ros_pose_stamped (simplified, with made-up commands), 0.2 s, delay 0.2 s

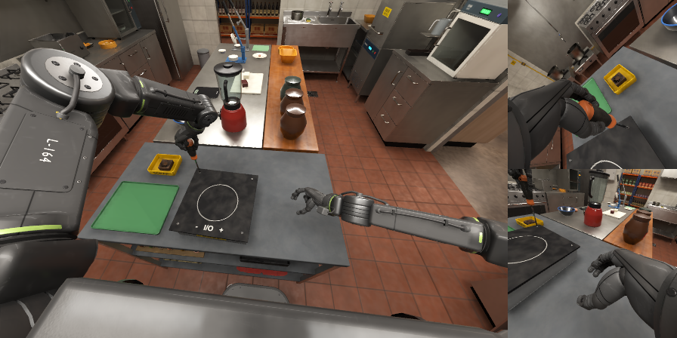R 417 -118 172, -10 51 -85, 98 21 1, 44, tips 13 11 105, 20 68 105, 6 68 105, -8 34 55, -18 33 50. L 583 304 253, 0 0 -100, 3 -100 0, 25, tips 13 -19 104, 20 -57 105, 5 -58 105, -9 -36 47, -18 -35 43. Base. Head 6 51. Camera 130 7 722, 62 6 -78, 10 -99 0
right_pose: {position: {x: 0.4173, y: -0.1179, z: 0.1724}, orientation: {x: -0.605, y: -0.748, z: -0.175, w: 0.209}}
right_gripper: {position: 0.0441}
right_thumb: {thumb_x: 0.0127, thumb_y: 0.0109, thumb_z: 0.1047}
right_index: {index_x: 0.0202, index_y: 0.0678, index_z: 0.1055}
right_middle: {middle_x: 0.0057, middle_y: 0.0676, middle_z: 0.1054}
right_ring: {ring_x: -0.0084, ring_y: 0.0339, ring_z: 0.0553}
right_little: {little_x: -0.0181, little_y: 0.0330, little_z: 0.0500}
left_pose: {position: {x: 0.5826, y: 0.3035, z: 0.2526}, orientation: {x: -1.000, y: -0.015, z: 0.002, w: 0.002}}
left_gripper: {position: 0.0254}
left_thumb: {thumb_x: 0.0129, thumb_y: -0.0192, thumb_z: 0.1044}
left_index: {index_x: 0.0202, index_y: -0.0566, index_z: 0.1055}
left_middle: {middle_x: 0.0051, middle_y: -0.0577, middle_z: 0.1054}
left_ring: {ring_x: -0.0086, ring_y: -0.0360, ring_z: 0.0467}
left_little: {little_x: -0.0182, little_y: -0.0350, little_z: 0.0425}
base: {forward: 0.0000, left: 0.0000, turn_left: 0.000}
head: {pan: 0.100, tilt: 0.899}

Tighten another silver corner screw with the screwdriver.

right_pose: {position: {x: 0.4170, y: -0.1181, z: 0.1725}, orientation: {x: -0.605, y: -0.748, z: -0.175, w: 0.209}}
right_thumb: {thumb_x: 0.0129, thumb_y: 0.0110, thumb_z: 0.1048}
right_ring: {ring_x: -0.0085, ring_y: 0.0339, ring_z: 0.0545}
right_little: {little_x: -0.0179, little_y: 0.0330, little_z: 0.0501}
left_pose: {position: {x: 0.5825, y: 0.3057, z: 0.2512}, orientation: {x: -0.948, y: 0.318, z: 0.000, w: -0.002}}
left_gripper: {position: 0.0102}
left_thumb: {thumb_x: 0.0135, thumb_y: -0.0385, thumb_z: 0.0982}
left_index: {index_x: 0.0184, index_y: -0.0470, index_z: 0.1025}
left_middle: {middle_x: 0.0050, middle_y: -0.0478, middle_z: 0.1019}
left_ring: {ring_x: -0.0087, ring_y: -0.0361, ring_z: 0.0465}
left_little: {little_x: -0.0179, little_y: -0.0349, little_z: 0.0425}
base: {forward: 0.0000, left: 0.0002, turn_left: 0.000}
